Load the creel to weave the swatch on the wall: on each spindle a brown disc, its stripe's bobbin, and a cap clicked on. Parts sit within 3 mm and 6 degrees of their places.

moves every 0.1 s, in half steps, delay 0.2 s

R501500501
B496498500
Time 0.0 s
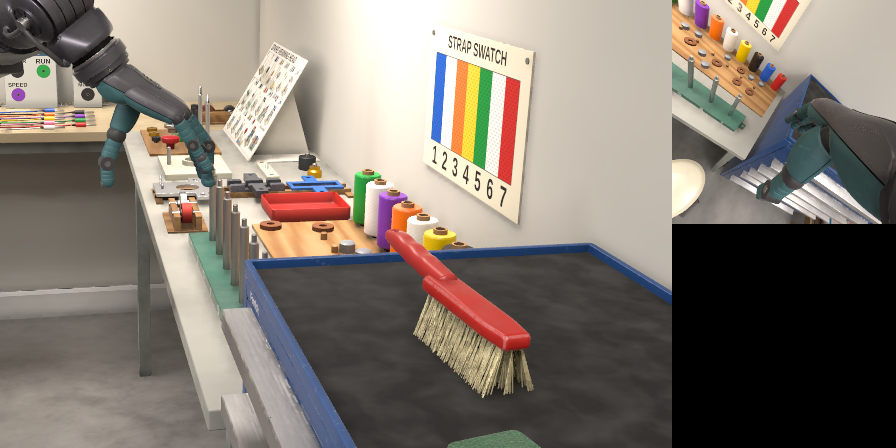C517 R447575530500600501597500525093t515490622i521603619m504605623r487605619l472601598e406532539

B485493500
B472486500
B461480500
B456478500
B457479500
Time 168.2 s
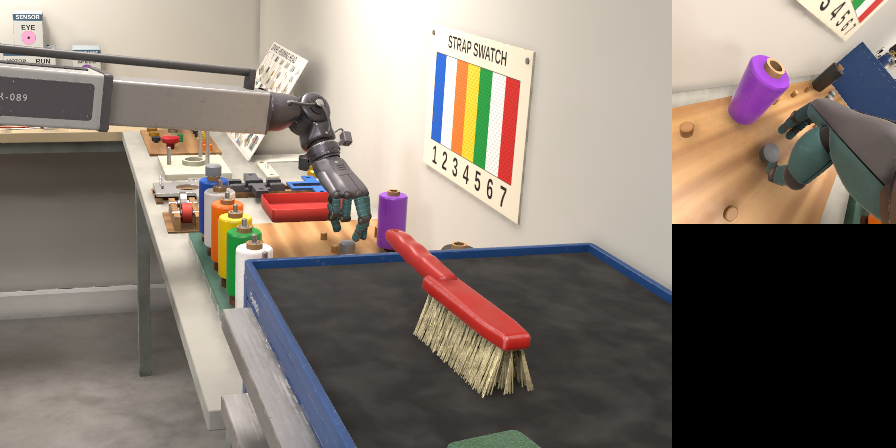C517 R509638688500600500564500423047t515516622i523579623m506579623r492531578l482532570e467584694

R501526501i500495500m500496500
R500518500t500502500i500494500m500496500
R500512500t500503500i500494500m500496500
Rt500503500i500494500m500496500
Rt500504500i500494500m500496500
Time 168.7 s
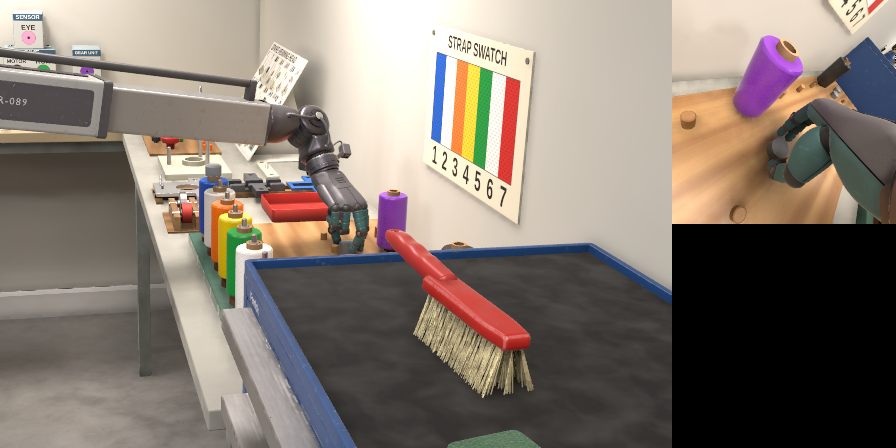C517 R509644688500600500564500423038t515520622i523573623m506574623r492531578l482532570e466590695

R500500497t500504500i500494500m500496500
Rt500504500i500494499m500496500
Rt500504500i500494499m500496500
Rt500499500i500499500m500496500
Rm500496500
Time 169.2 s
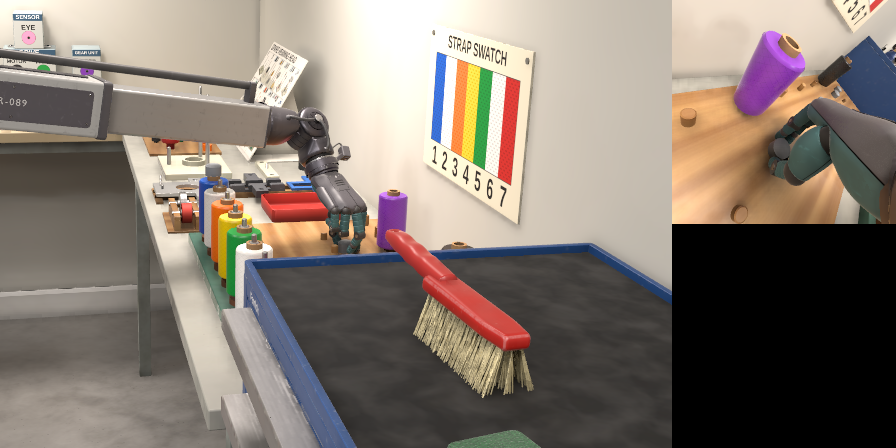C517 R509645688500600500564500423026t515524622i524564623m506567623r492531578l482532570e466591695

R501498499m500496500
R501490499m500496500
R500480497t500501500m500498500
R493466496t501508498i500496499m500499499r500500499l501500500
R486450494t501512497i499494499m500497498r500499496l501499496
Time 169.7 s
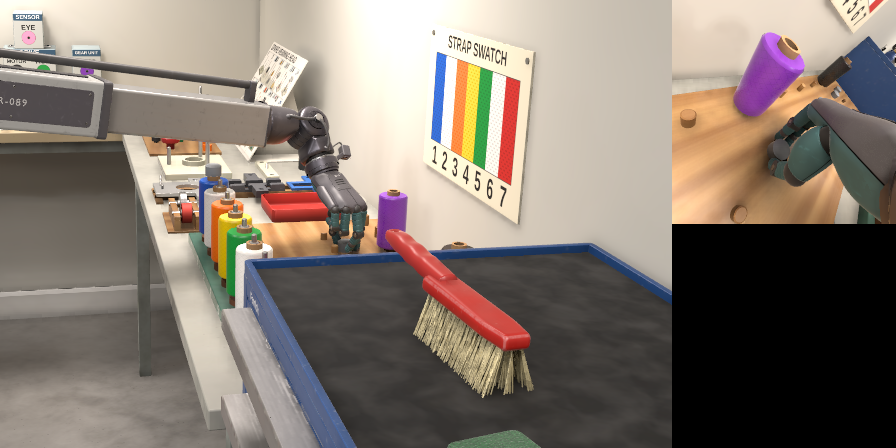C517 R509644688500600500564500423025t515522622i524563623m506562623r492531578l482532570e466590695

R468434487l502499496
R446426480t501512497i499494498m500495498r500499496
R432426477t501513497i499492498r500499496l502500496
R427432474t501515496i499492498m500494498r500499496l501500496
R421436471t501517495i499491498m499493497r500499496
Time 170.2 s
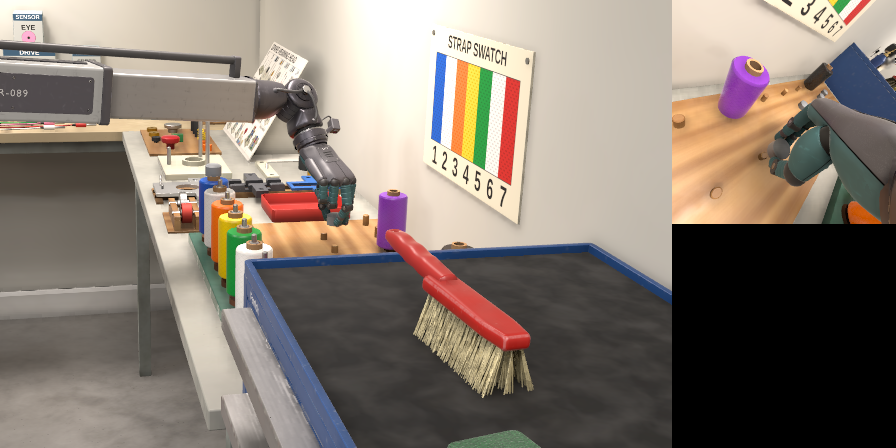C517 R501629686500600500564500424022t515525622i524562623m506562622r492530575l483531566e459577692

R417442469t502518495i498490498m499492497r500499496l501499496
R417446469497502500500t502519494i498489497m499491496r500499496l501500496
R417446469r500499496
R414448469r500499496l500500498
R414452469
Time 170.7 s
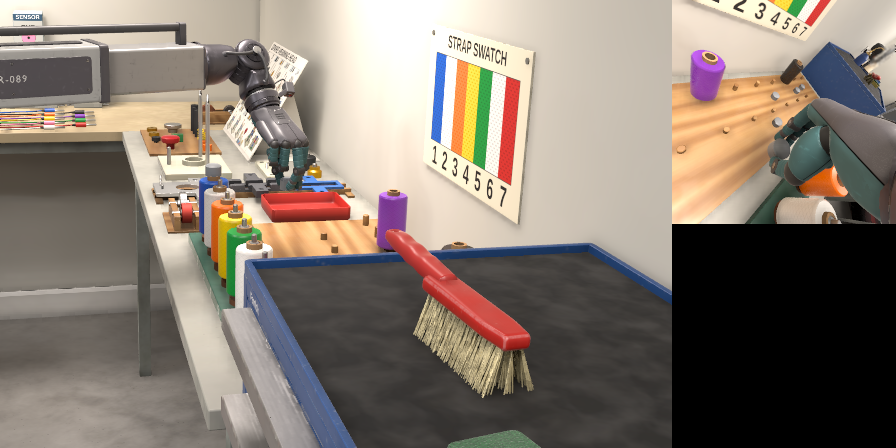C517 R479612678501600500564499423021t515526622i524562623m506561622r492529569l484530560e437562684

R420456472m500492497r500500497l500500499
R430466474
R448482481
R468498487r500501498
R486510494
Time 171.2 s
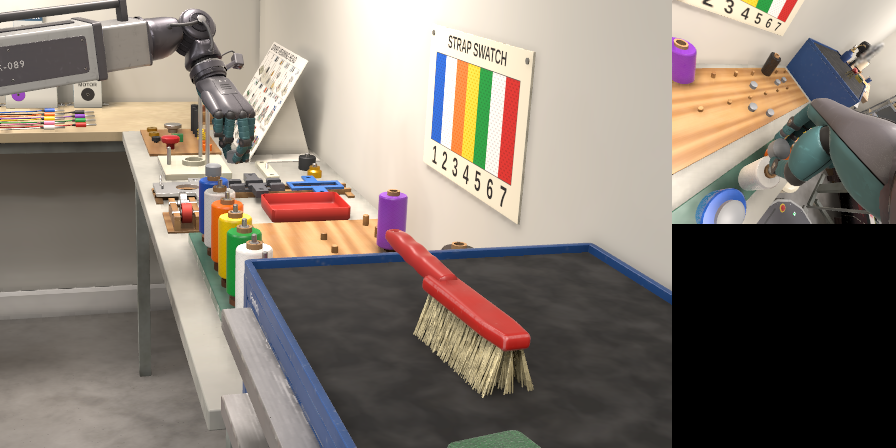C517 R456599671501600499564499423021t515526622i524562623m506561622r492528566l483531557e415552675

R497514497
R501510499
R503506497
hold
hold
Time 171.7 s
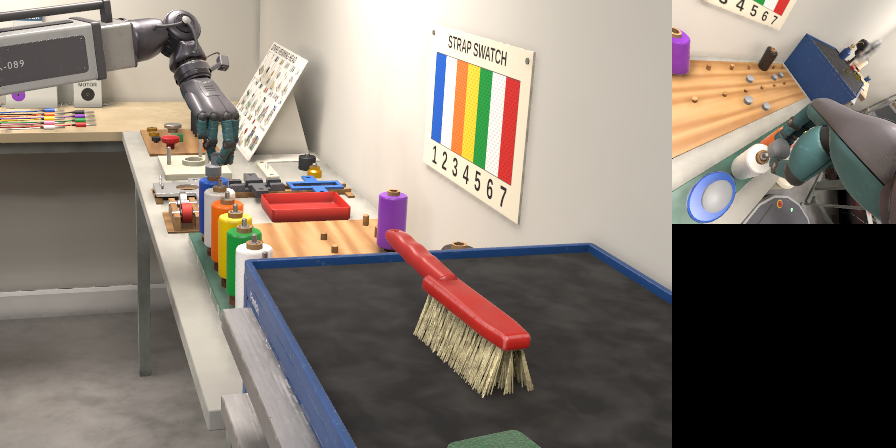C517 R451601669501600499564499423021t515526622i524562623m506561622r492529565l483531557e410553674

hold
hold
R503514500
R504526499
R503528497
R501524499
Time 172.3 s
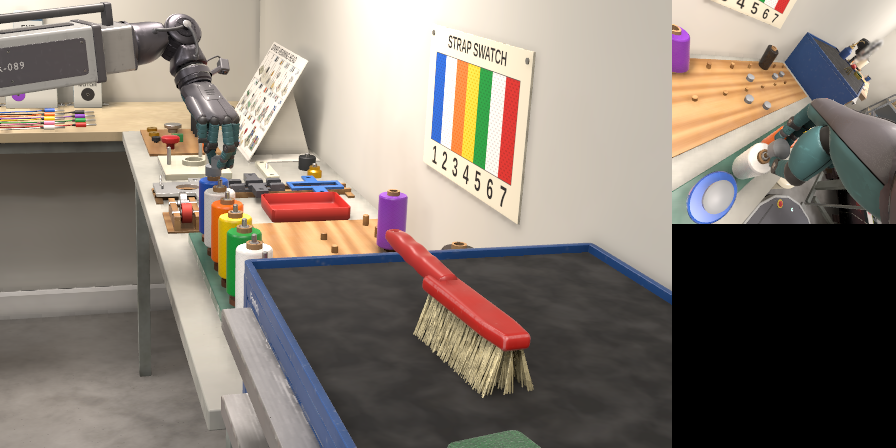C517 R451603669501600499564499423021t515526622i524562623m506561622r492529565l483531557e410555674

R501520499
R501514499
R501514499
R501516499
hold
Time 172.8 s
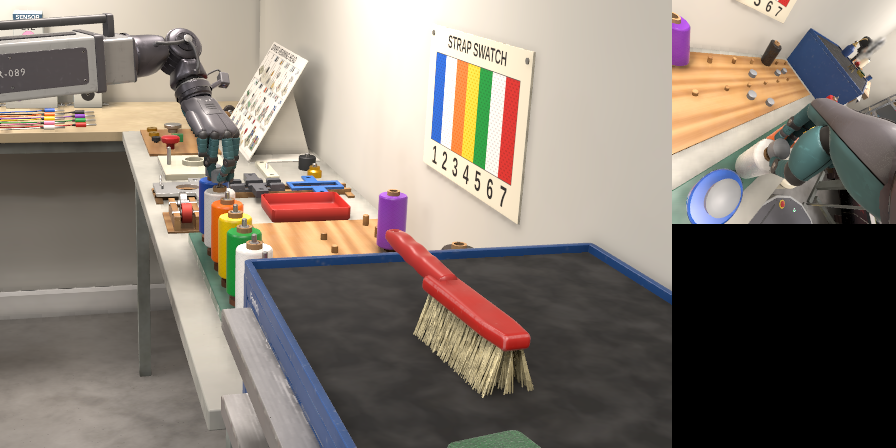C517 R451609669501600499564499423021t515526622i524562623m506561622r492529565l483531557e410560674

hold
hold
hold
hold
R503504500t501510498i499494499m500496499
Rt499500500i500499500m500499500r500500499
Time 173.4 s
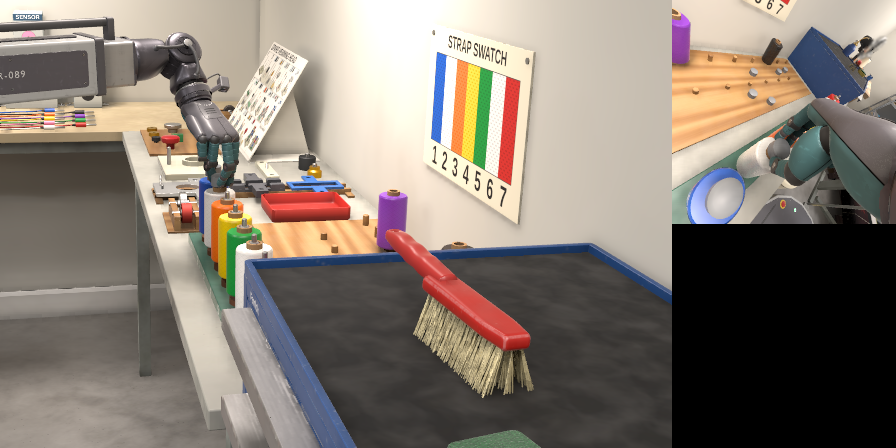C517 R451610669501600499564499423021t515526622i524562623m506561622r492529565l483531557e410561674

Rt500499500i500501500m500501500r500500499
Rr499500500
R501504499t501500500i500501500m500501500r499500500
Rt501499500i500501500m500501500r500500499
Rt501495500i500507500m500506500r500500501l500500501
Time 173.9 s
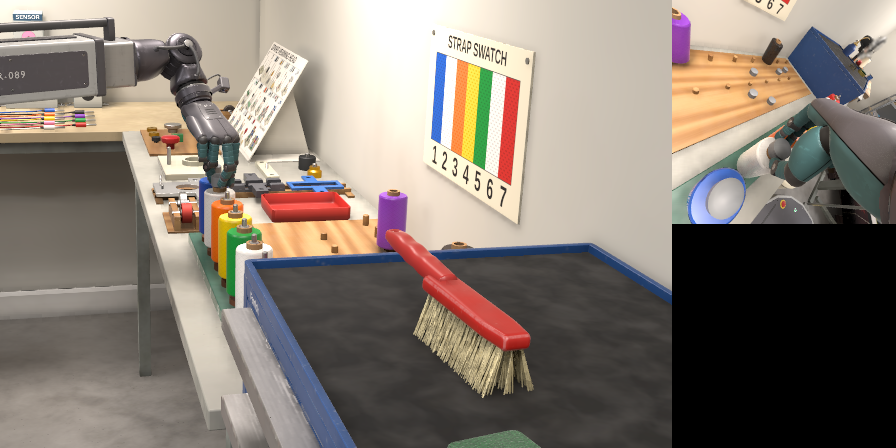C517 R451611669501600499564499423024t514524622i524564623m506563622r492529565l483531557e410561674

R503498497t501491500i500515500m500512500r500500503l500500502
R503482497t500491500i500515500m500514500r500499506l500500508
R501466499t500495500i500508499r499502509l500500506
R497466506t500499500l500501509
R491472511t500502500r499502505
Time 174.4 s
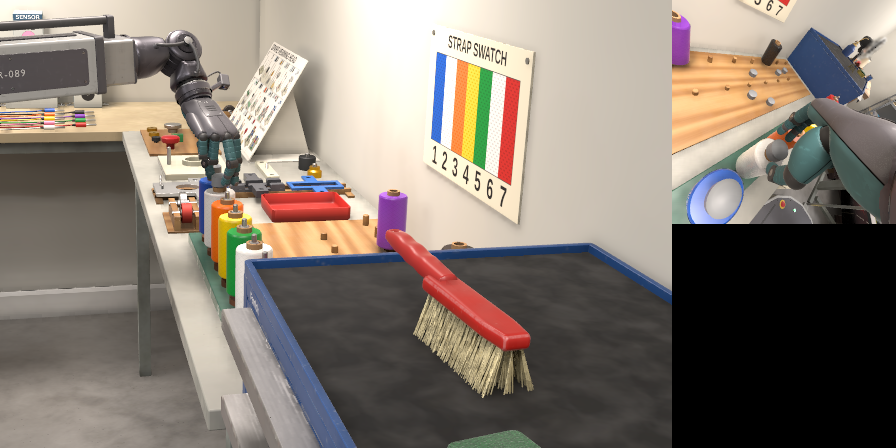C517 R451608669501600499564499423046t515515622i524578623m506576623r492528570l483530561e410560674

R481484521501500501500r500501503l500501503
R474496531r500501502l500501502
R477506525l500501502
R489512514l500501503
R497516506
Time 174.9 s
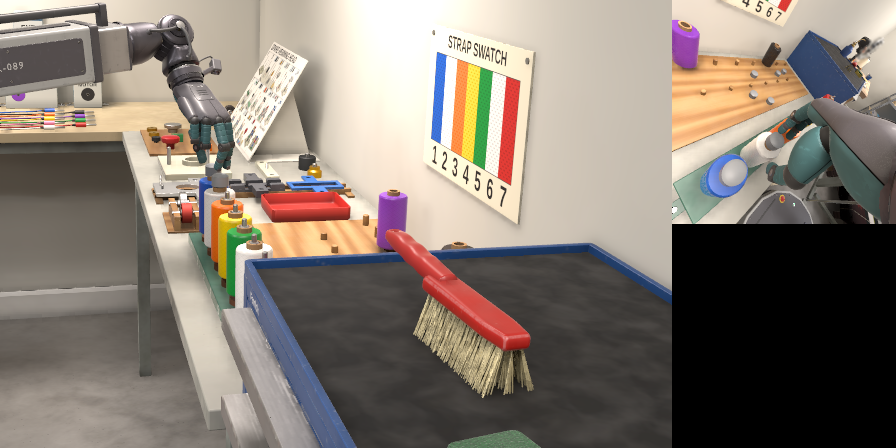C517 R446603675501600500564499423047t515516622i524578623m506578623r491531577l482532568e407555677

R500520500
R501522499
R501528499
R501528499l500500501
Rm500501502
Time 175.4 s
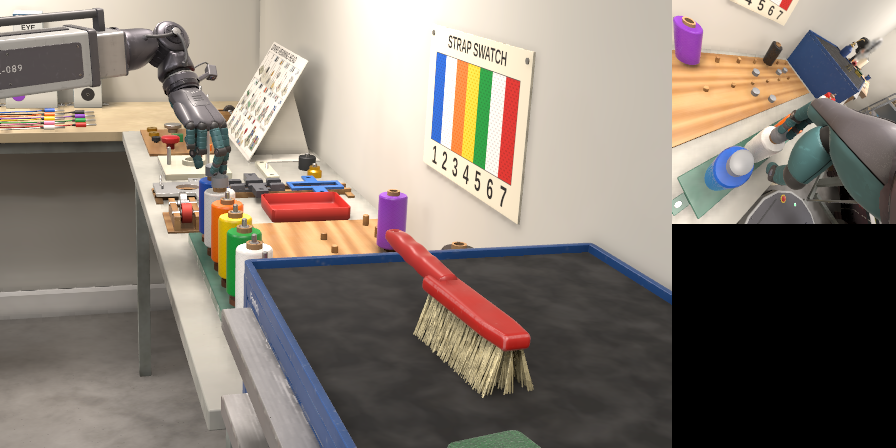C517 R445606676502600499564498423046t515517622i524578623m506578621r491532578l482532570e405558679

hold
Ri499501501m500502503
R500522500
R500508500
R504488499i499502500m501502503
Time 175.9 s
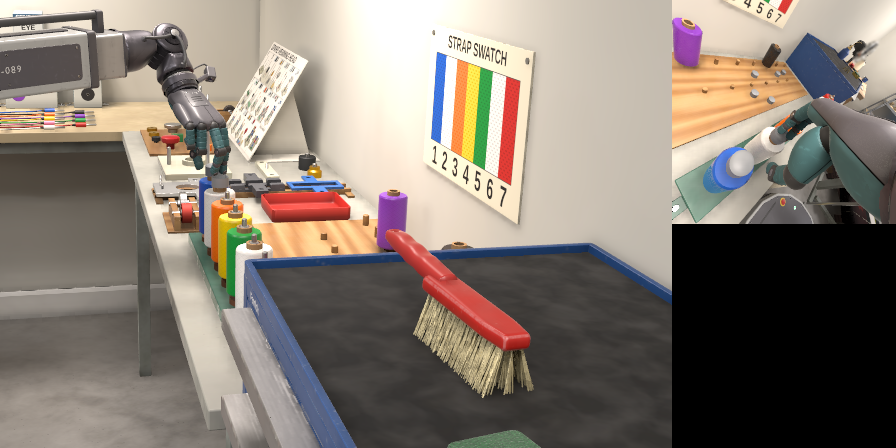C517 R445606676503600497564496423046t515517622i524577623m506577622r491532578l482532570e405559680

R509466494506500506500
R519454487i500500499m501500500
R540472478501502501500m500499498
R563500470501506501500
R578524463501508501500
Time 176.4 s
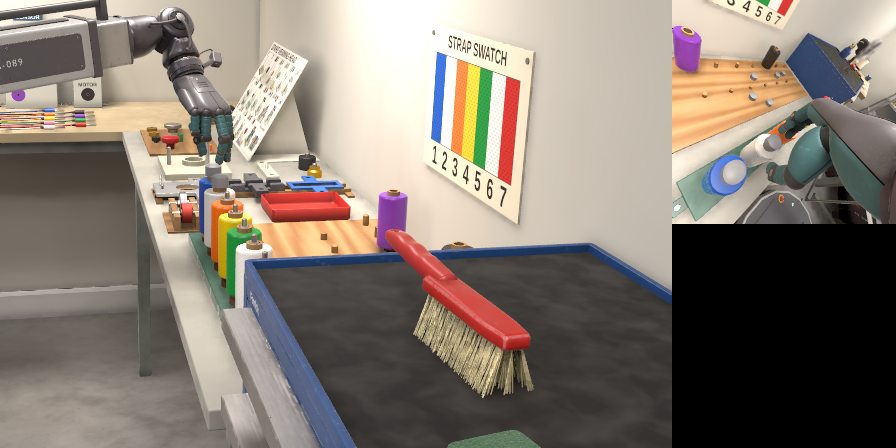C517 R448599674500600500564500423047t515517622i523579623m507579624r491532578l482532570e407553678

R585540458500506500500
R584550457499506499500
R584556457500508497500
R582558458501508499500
R581558460500508500500
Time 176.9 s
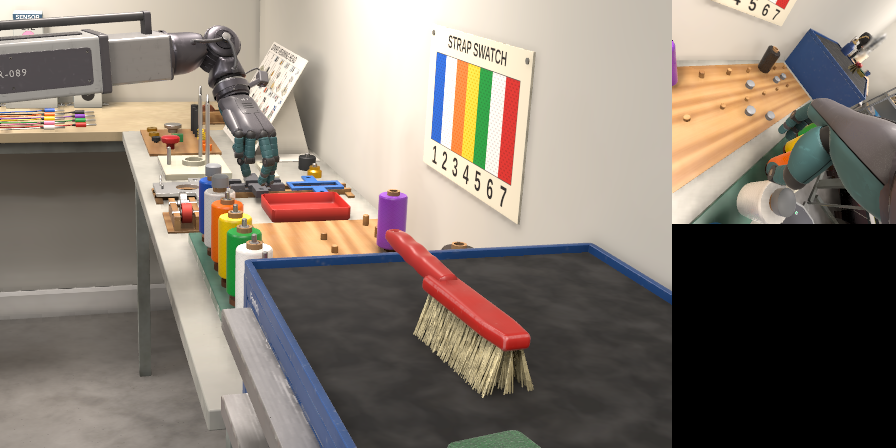C517 R469608664499600500559500419047t515517622i523579623m507579623r491532578l482532570e427558673

R580560461499508499500
R580562461499508499500
R575562463500506497500
R570560465500506497500
R554554472
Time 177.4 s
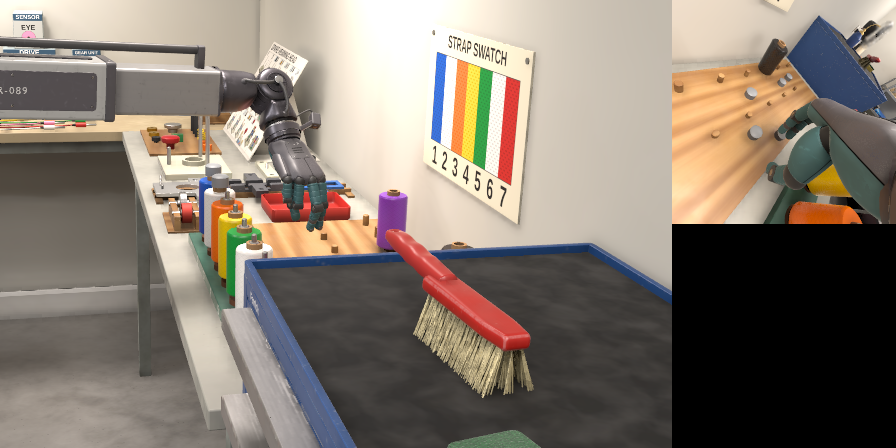C517 R491625653499600500552500415047t515517622i523579623m507579623r491532578l482532570e449571666

R536544482500502500500
R518532490
R507520496
R501510499
R500504500
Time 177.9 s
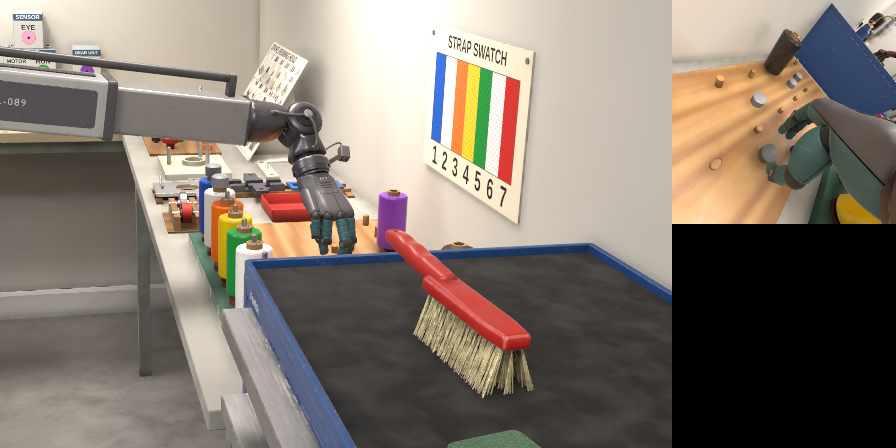C517 R502637648499600500550500413047t515517622i523579623m507579623r491532578l482532570e462583662

hold
hold
R500512500i500498500m499499500
R500524500t500504500i500495500m499495500
R500526500
R500526500i500495500m500496500
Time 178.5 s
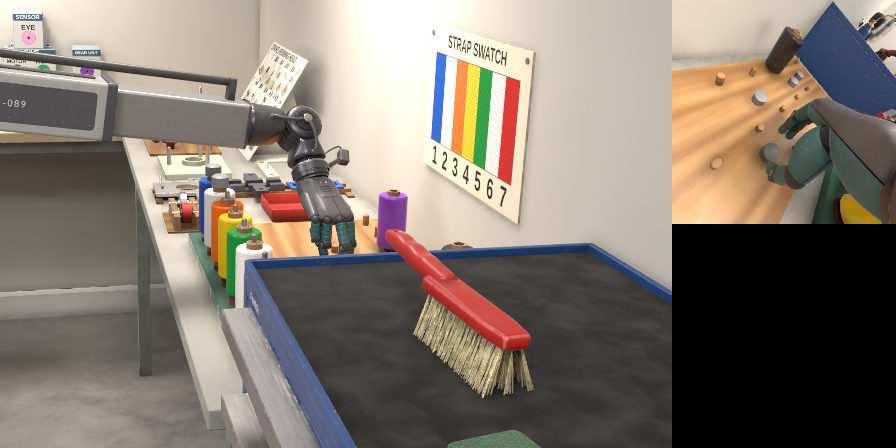C517 R502639648500600500550500413047t515517622i523579623m507579623r491532578l482532570e462585662

R500520500t500503500m500496500
R501512499t500503500i500497500m500496500
R501506499t500503500i500497500m500496500
Rt500504500m500496500
Rt500504500i500498500m500496500
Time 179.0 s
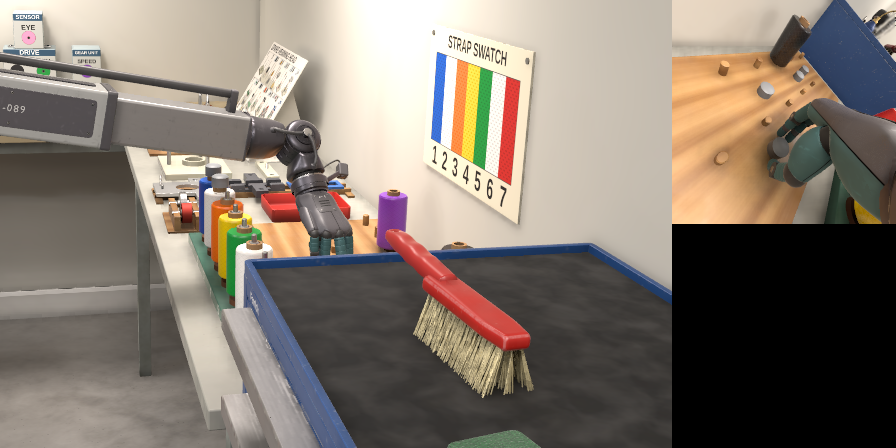C517 R502645648500600500550500413035t515521622i523572623m506572623r491532578l482532570e462590662

Rt500504500i500498500m500496500
Rt500504500i500498500m500496500
Rt500504500i500498500m500496500
Rt499500500i500498500m500501500
Ri500498501
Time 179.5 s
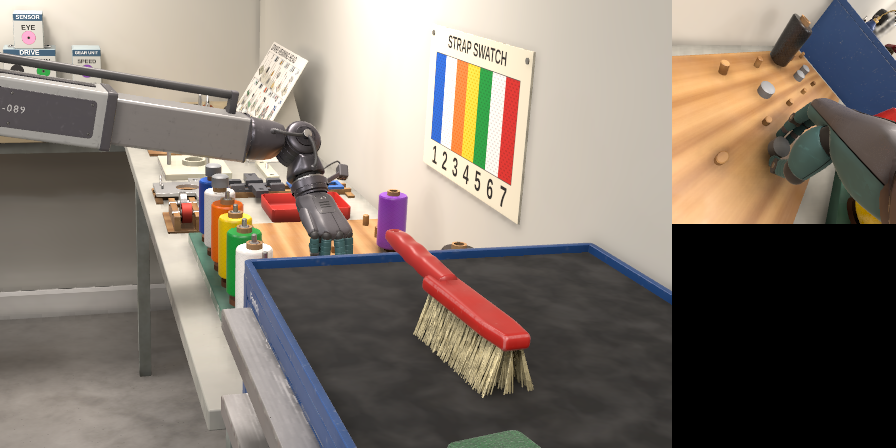C517 R502645648500600500550500413026t515526622i523568623m506566623r491532578l482532570e462590662

R501492499i500497501
R499482499i500495500
R489468500t501505499i500496499m500498499
R475456500t502512497i500494499m500495499r500499497l501500498
R456442498t502514496m500494498r500499496l501499496
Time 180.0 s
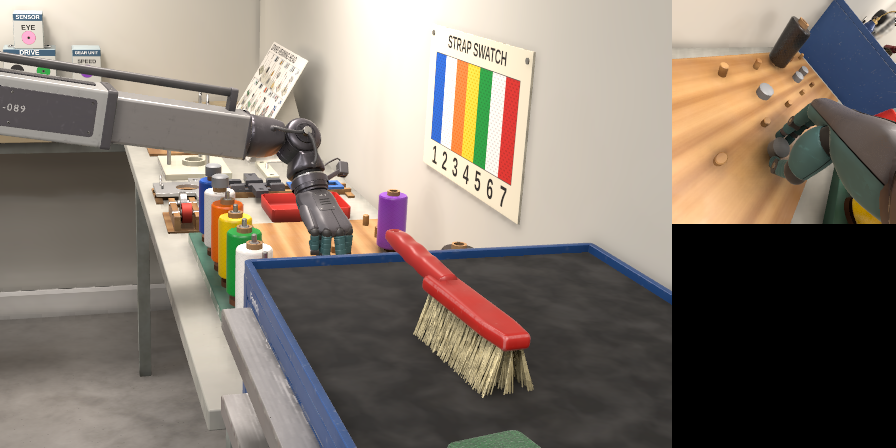C517 R502643648500600500550500413026t514525622i523566623m506567623r491532578l482532570e461588662

R442430501i499494499r500499496l502499496
R434428501t502514496i499492498m500494498r500499496l502499496
R428426501t502516495i498490498m500493498r500499496l501500496
R428428501t502518494m500492497r500499496l501499496
R428430501t502520493i498489497m500492497r500499496l501499496
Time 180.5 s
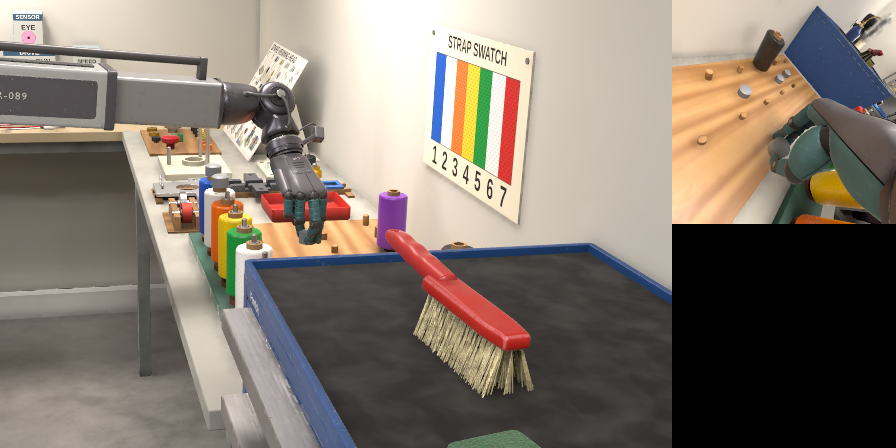C517 R488626649500600500550500413022t515528622i524565623m506565622r492531575l483531565e448574661

R425428501r500499496l501500496
R426430499499502501500r500499496
R431438501t503520493m499491497r500499496
R439450501499500501500r500500496l500500498
R456472498
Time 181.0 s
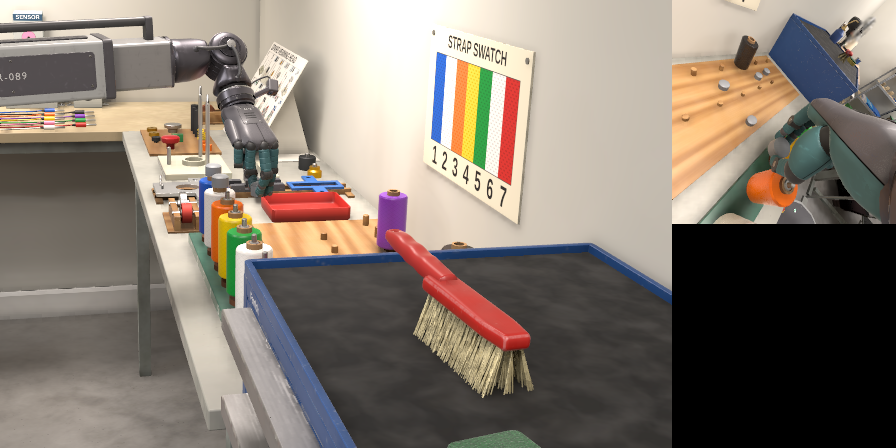C517 R468606649500600500550500413022t514528622i524564623m506565622r492529569l484530559e428558660

R472492500r500500496
R489506500
R500512500
R503510500
R501506499
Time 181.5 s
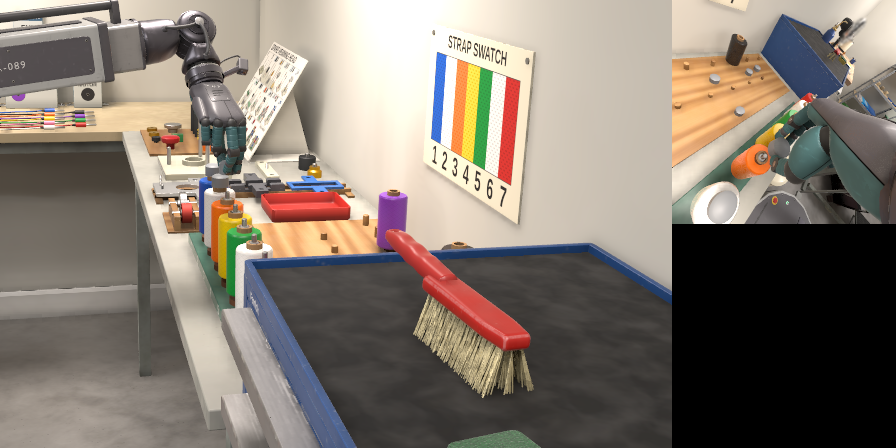C517 R456600649500600499550499413021t515528622i524564623m506564622r492529565l483530556e417553660

hold
hold
hold
R503510500499500504500
R503520503497500508500
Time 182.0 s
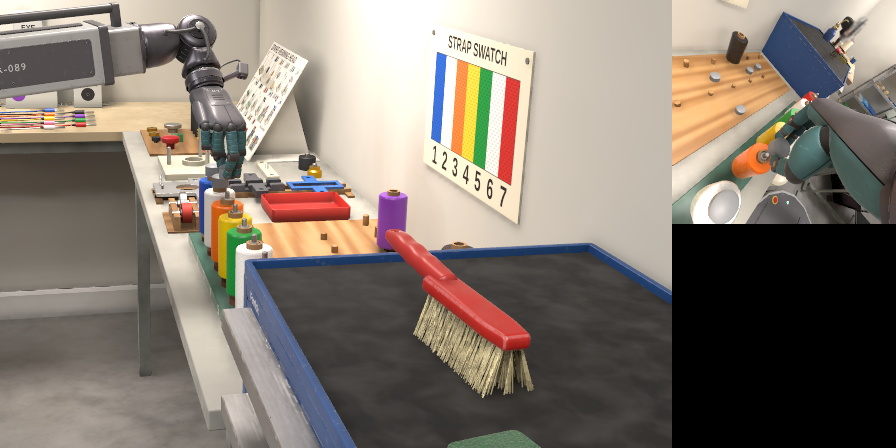C517 R456601649500600499550499413021t515528622i524564623m506564622r492529565l483530556e417554660

R503524503
R503522500
R501518499
R501514499
R501512499
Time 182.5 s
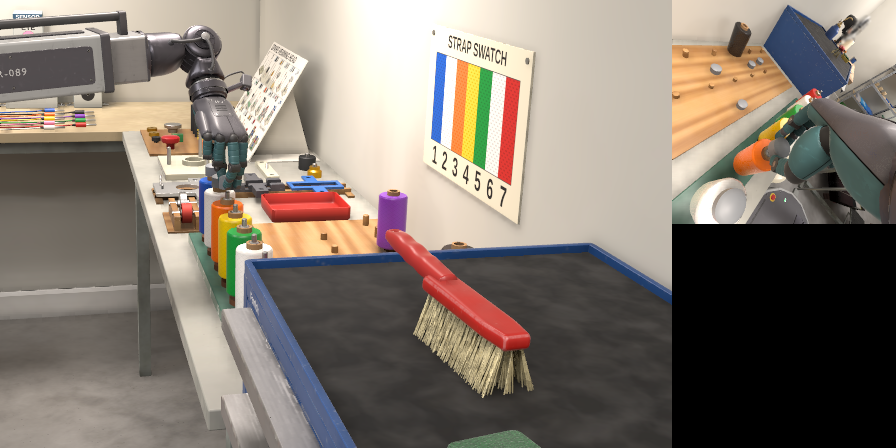C517 R456606650496600498550500413021t515528622i524564623m506564622r492529565l483530556e419557661

R501512499
R501512499
R501512499
R501508499
hold
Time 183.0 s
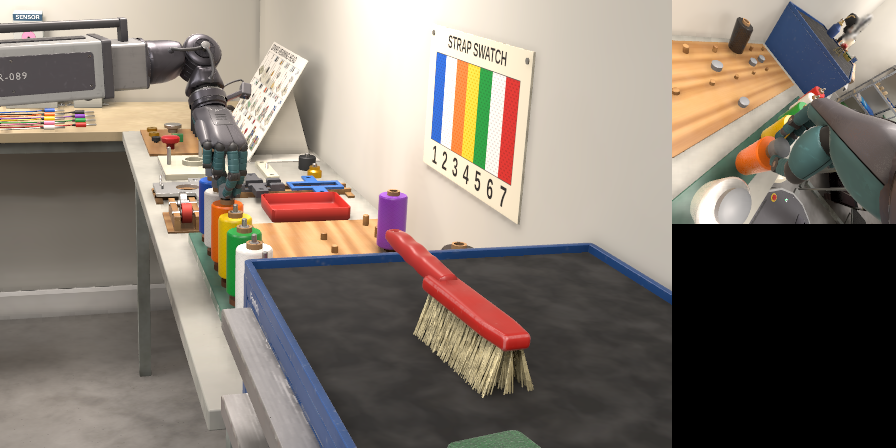C517 R456610650496600498550500413021t515528622i524564623m506564622r492529565l483530556e419560661

hold
R501504499t501510497i499495499m500496498r500500499
Rt500500501i500501500m500501500r500500499
Rt500499500r499500500
Rm500501500r499500500
R503504500t500500499i500501500m500501500r500500499
Rt500499500m500501500r500500499
Rt500495500i500505500m500505500r501500500l500500501
R501498499t500492500i500509500m500509500r500500504l499500505
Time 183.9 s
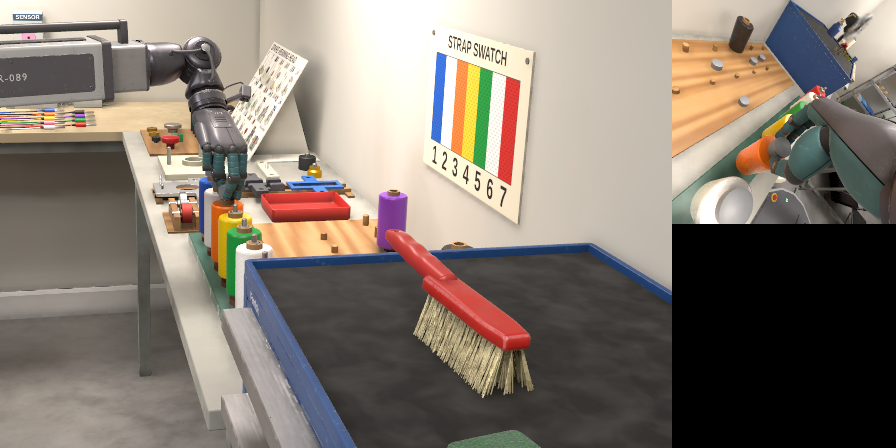C517 R456611650496600498550500413025t515526622i524566623m506566622r492528566l483530556e419561661

R501480499t500491500i500511500m500511500r500500505l500499507
R500462500t500495500r499502508l499501509
R493464510501500499500r499502506l500501505
R486478522501500496500m501501500r499502505l500501504
R480492531503500494500r500501503
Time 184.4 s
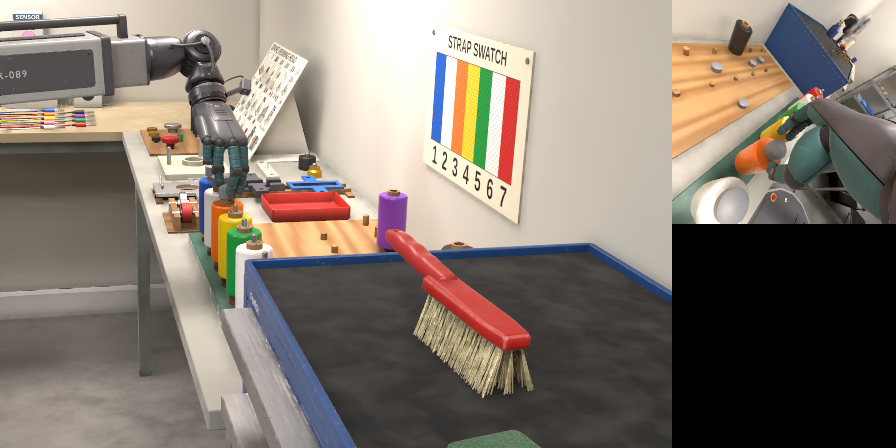C517 R456606650496600498550500413045t515517622i524577623m506577622r492529571l483530563e419558661

R480504531r500501503l500501502
R488516520501500499500l500501502
R499522504l500501504
R501524499
R500530500
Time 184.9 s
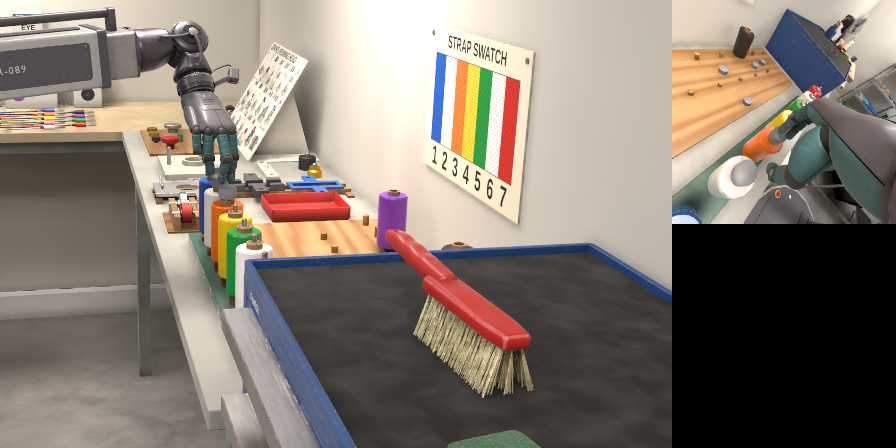C517 R452605657500600500550500413046t515517622i524578623m507578622r491531577l482531567e413557666

R501530501m499502501
Ri499501500m499502502l500501501
hold
Rm499502503
R501524499i500501500
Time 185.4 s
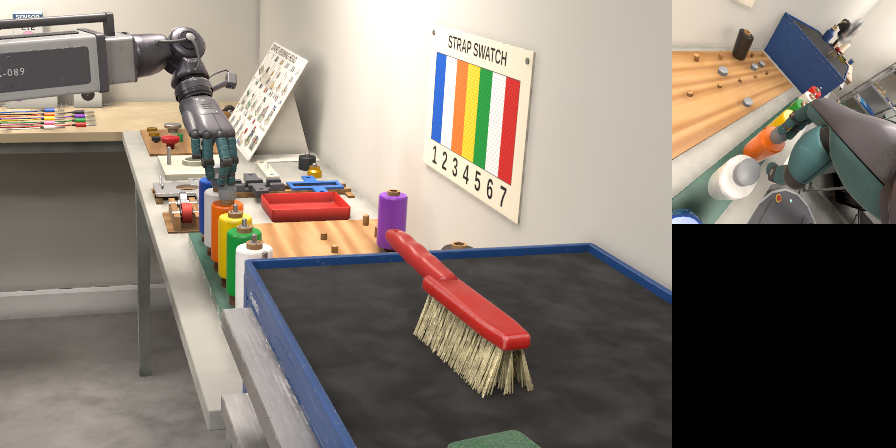C517 R452606657503600497550496413046t515517622i524578623m507578621r491531579l482532570e413559667

R501506499
R503486497m500503503
R509466492
R517454486m501500500
R537474478503502500500m500499499
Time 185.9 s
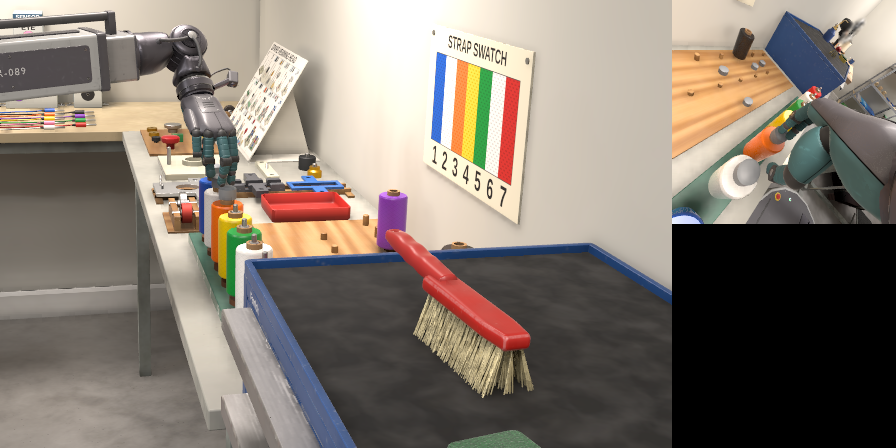C517 R452605657501600498550498413047t515517622i524579623m506579624r491532579l482532570e413557667

R560504467501504501500
R574532458501504501500m500499499
R578550454500504500500
R578560454499504499500
R577564456499504499500
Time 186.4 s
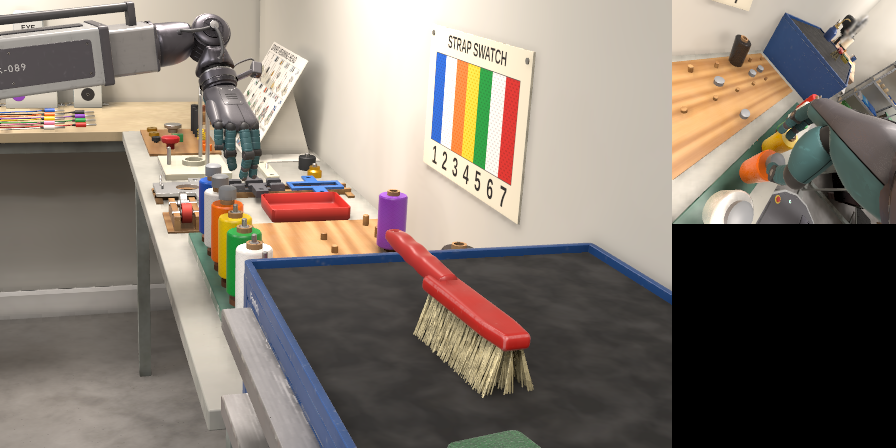C517 R464602650499600500548501412047t515517622i524579623m506579623r491532579l482532570e425554661

R574568455499504499500
R573572457501504499500
R567574460501504499500
R561574462499504499500
R544566474
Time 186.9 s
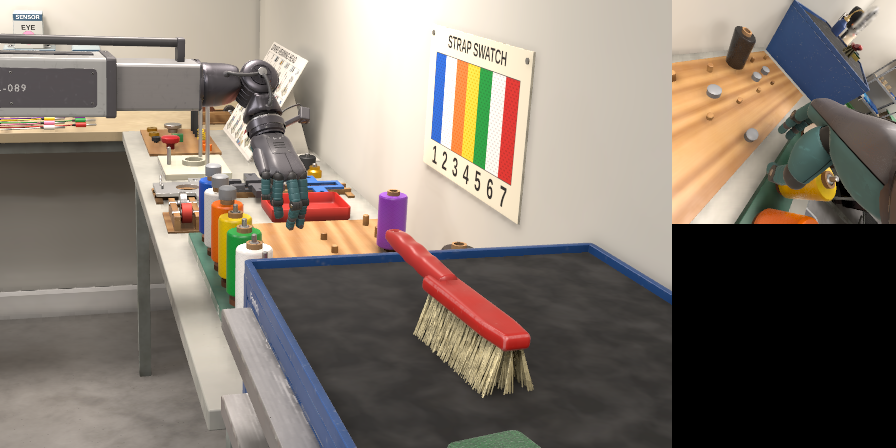C517 R484620638499600500544501410047t515517622i524579623m506578623r491532579l482532570e445569653

R527556485500502497500
R513538493
R506522497500500500500
R501512499
R500506500
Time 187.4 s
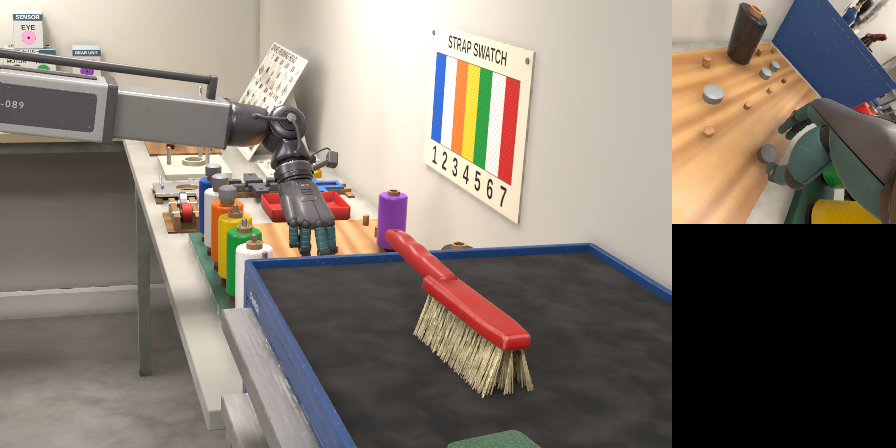C517 R494636632500600500542500409047t515517622i524579623m506578623r491532579l482532570e455582649

hold
hold
R500512500i500498500m500498500
R500524500t500504500i500495500m500495500
R501528501m500495500
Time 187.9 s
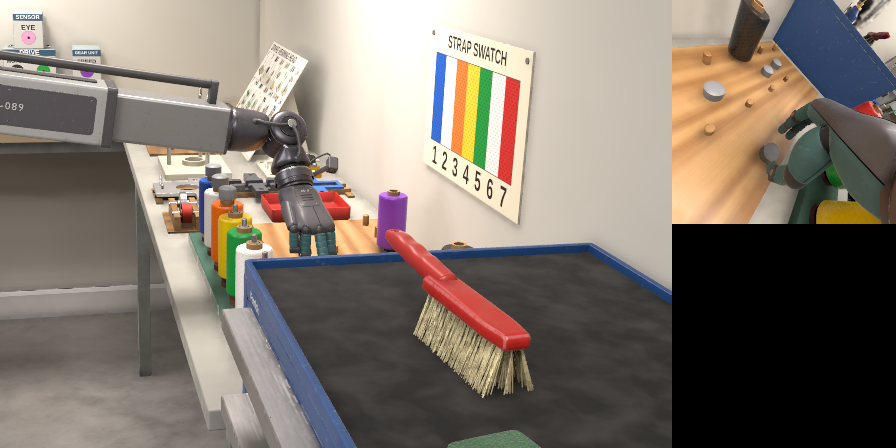C517 R494638632500600500542500409047t515517622i524579623m506578623r491532579l482532570e455584649

R501526501i500495500m500495500
R501520499t500503500i500496500m500495500
R501514499t500503500i500496500m500495500
Rt500504500i500496500m500495500
Rt500504500i500496500m500495500
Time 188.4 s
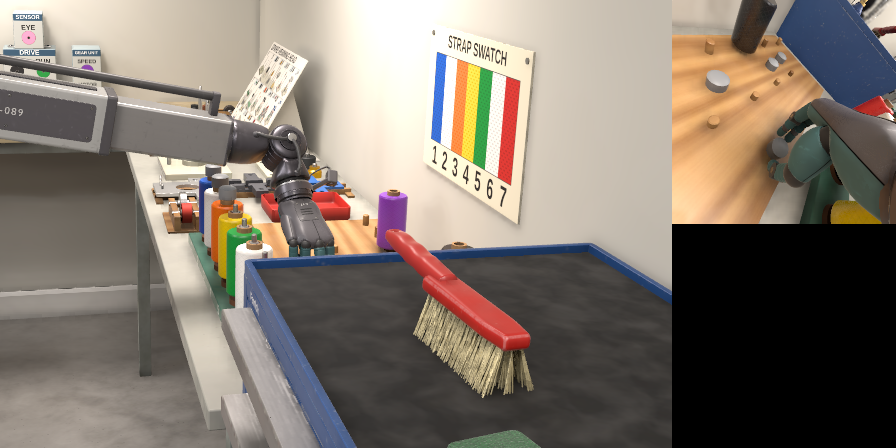C517 R494644632500600500542500409036t515520622i524572623m506572623r491532579l482532570e456589649

Rt500505500i500496500m500495500
Rt500505500i500496500m500495500
Rt500505500i500496500m500494500
Rt500500499i500496500m500499500
Rt500505499i500499500m500497499
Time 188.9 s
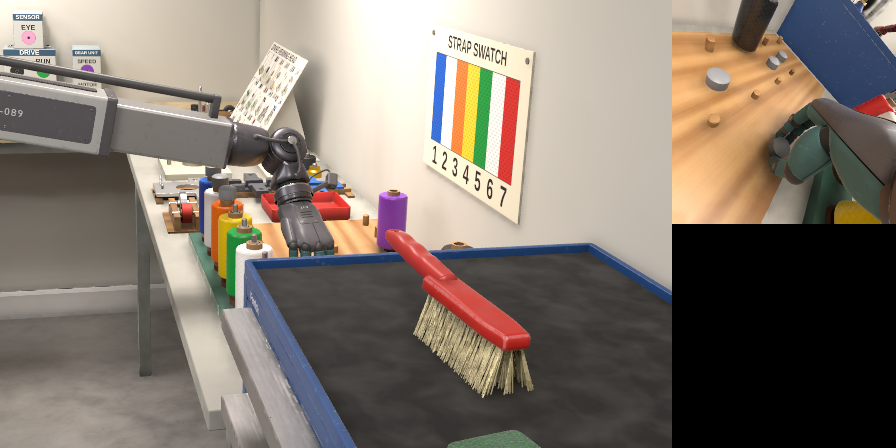C517 R494645632500600500542500409025t515526622i524567623m506565623r491532579l482532570e456590649

R500500500t501513496i499496499m500494497r500499496l501499498
R500492500t502521494i499493498m499490496l501499496
R501480499t502521493i499491498m499489496r500499496
R496462499i499490497m499489495r500499496l502499496
R489442497r500499496l502500496
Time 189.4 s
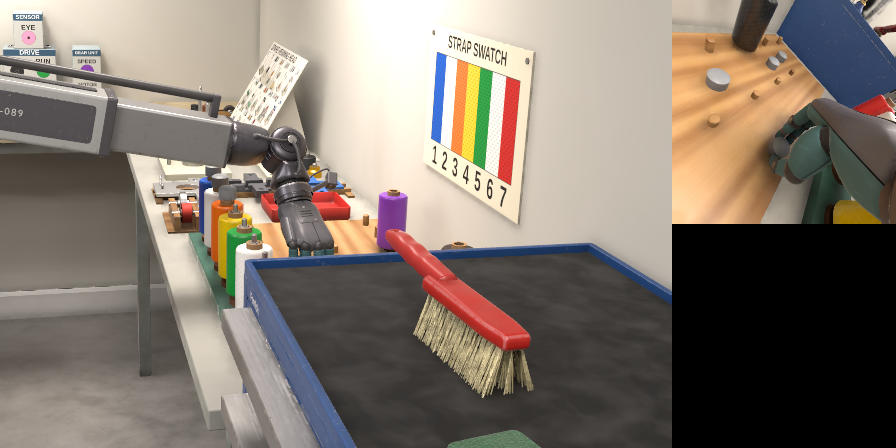C517 R494644632500600500542500409022t515527622i524565623m506563623r491531576l482532568e455589649

R475424497r500499496l501500496
R459412495499500501500t501520493i498491498m500490496r500499496l501499496
R445408495r500499496l500499496
R438412494r500499496
R432416494r500499496l500500498
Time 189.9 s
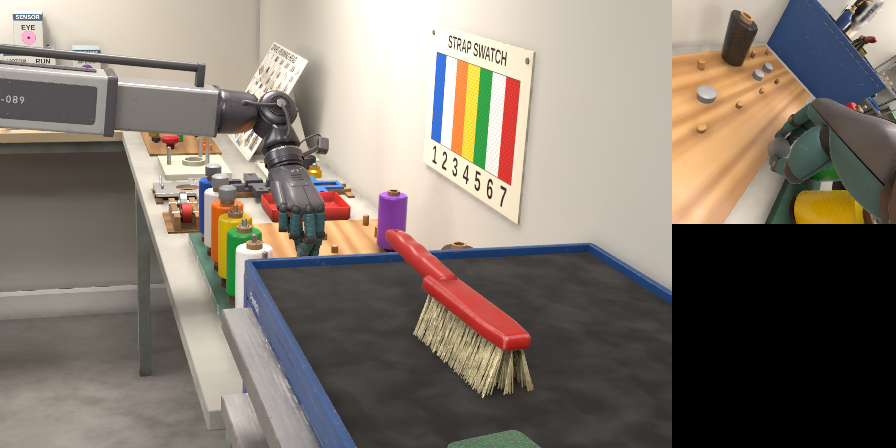C517 R488627632500600500542500409020t515528622i524564622m506562623r492529571l484531562e450575648

R428422492r500500496l500501498
R431430492
R438440494497500503500r500500496
R452462494
R468486495
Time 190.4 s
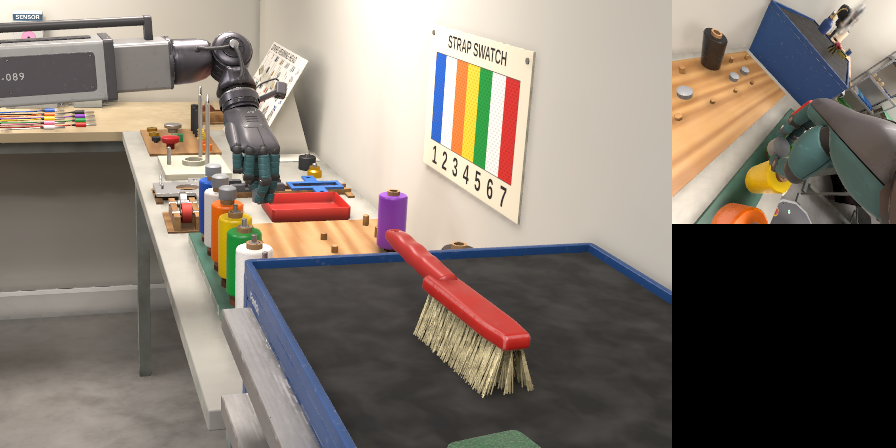C517 R470604630500600500542500409021t515528622i523565623m506563623r492529566l483531557e431556646

R484504498
R497512500
R503512500
R503506500501500501500
R501502499
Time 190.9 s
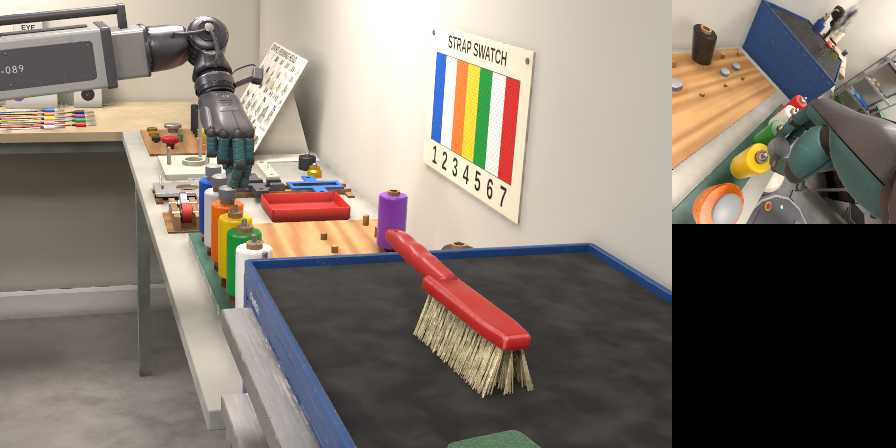C517 R461600629499600499542499409021t515528622i523565623m506563623r492528565l483531556e423553646

hold
hold
R500514500
R500528500
R500530500t500519494r500501498
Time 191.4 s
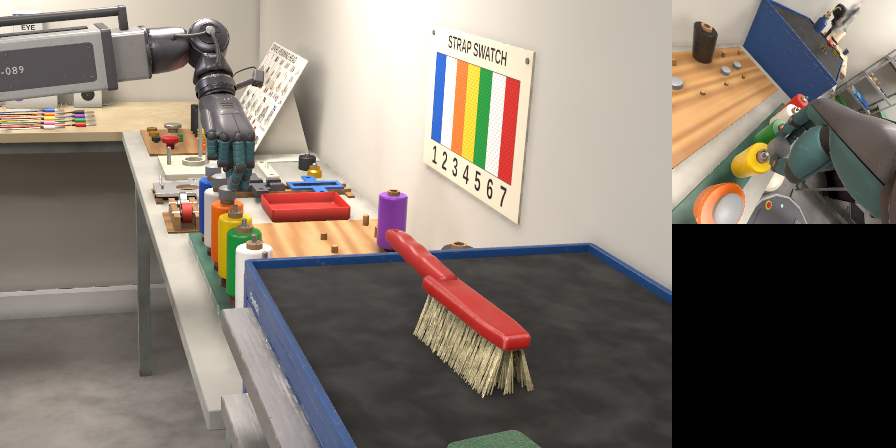C517 R461601630499600499542500409021t515528622i523565623m506563623r492528565l483531556e424553645

R501526499
R501520499
R501514499
R501514499
R501516499
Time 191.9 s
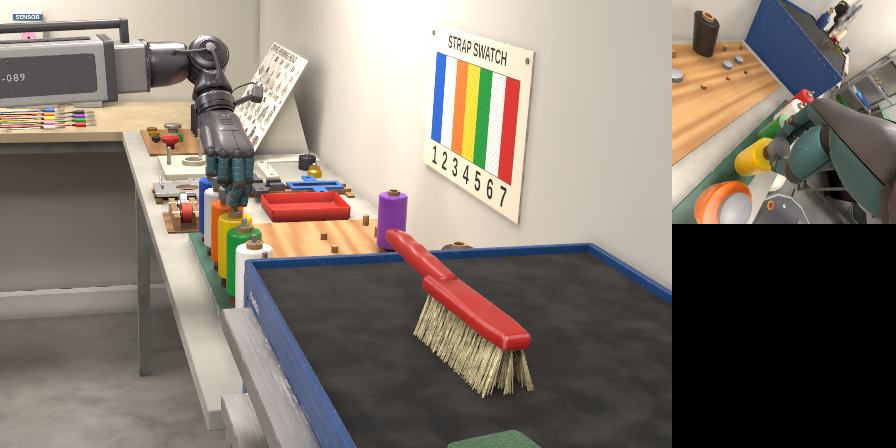C517 R461608630499600499542500409021t515528622i523565623m506563623r492529564l483531556e423559646

R501510499
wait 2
R501504499t500515495i499493498m500492497
R501506499t500505499i500498500m500497499r500500499
Rt500499500i500501500m500501500r500500501l501500500
Rr499500500l500500499
Rt500499500i500501500m500501500r500500499l499500500
